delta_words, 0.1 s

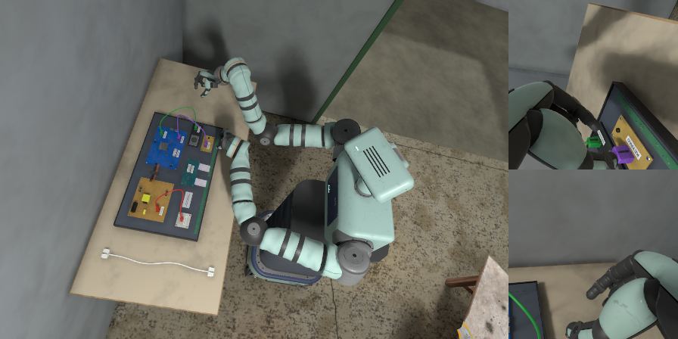R -16 899 740, -29 93 -23, -60 1 80, 18, tips 13 18 105, 13 61 105, 5 36 62. L 79 1043 608, -45 89 9, -13 3 -99, 16, tips 11 -19 104, 13 -59 105, 6 -37 56. Base. Camera 1960, 19 88 43, 98 -21 0

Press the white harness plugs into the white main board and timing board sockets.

R down 1 close 1t500501500i500500500m500500500 L right 29 up 41 near 20 tipaway 0 open 1t500501500i500499500m500500505 B500500500
